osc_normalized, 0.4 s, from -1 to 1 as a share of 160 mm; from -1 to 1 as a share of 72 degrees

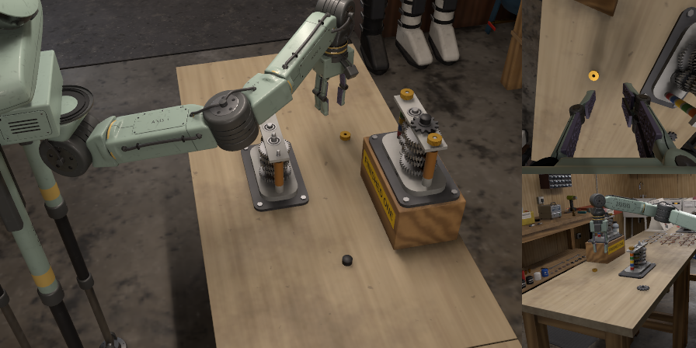R 834 108 129, 0 0 -100, -95 -32 0, 44. Base. Camera 459 -1108 1054, 11 73 -68, 98 -19 -4

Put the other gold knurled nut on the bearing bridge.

[0.093, 0.009, -0.099, 0.000, 0.004, 0.231, 0.26, 0.000, 0.000, 0.000]
